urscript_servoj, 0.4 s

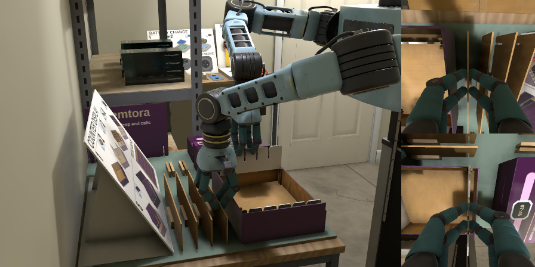R joints 101 24 -112 107 -85 71 -10, 406 -46 126, -1 -1 -100, 1 -100 1, 0, tips 19 -5 131, 19 8 130, -19 7 130, -19 -6 130. L joints 93 22 -114 79 -82 68 53, 526 103 76, 0 0 -100, 100 -1 0, 1, tips 19 8 131, 19 -9 131, -19 -9 131, -19 9 131. Torso joints 736. Base. Camera 750 890 525, -22 -92 -34, -97 24 -2
servoj([1.7666, 0.4198, -1.9490, 1.8733, -1.4805, 1.2467, -0.1720]) # right
rq_move(255) # right
set_thumb([0.019, -0.005, 0.131]) # right
set_index([0.019, 0.008, 0.130]) # right
set_middle([-0.019, 0.007, 0.130]) # right
set_ring([-0.019, -0.006, 0.130]) # right
servoj([1.6291, 0.3893, -1.9968, 1.3720, -1.4316, 1.1818, 0.9299]) # left
rq_move(254) # left
set_thumb([0.019, 0.008, 0.131]) # left
set_index([0.019, -0.009, 0.131]) # left
set_middle([-0.019, -0.009, 0.131]) # left
set_ring([-0.019, 0.009, 0.131]) # left
set_torso([0.736])
set_base([0.000, 0.000, 0.0000])

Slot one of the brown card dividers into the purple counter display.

servoj([1.7098, 0.4006, -1.9884, 1.8497, -1.5424, 1.1975, -0.1587]) # right
set_thumb([0.019, 0.004, 0.126]) # right
set_index([0.019, -0.007, 0.123]) # right
set_middle([-0.019, -0.007, 0.123]) # right
set_ring([-0.019, 0.007, 0.123]) # right
servoj([1.6568, 0.4007, -1.9851, 1.3918, -1.4196, 1.2057, 0.9337]) # left
set_thumb([0.019, -0.002, 0.127]) # left
set_index([0.019, 0.005, 0.125]) # left
set_middle([-0.019, 0.005, 0.125]) # left
set_ring([-0.019, -0.004, 0.125]) # left
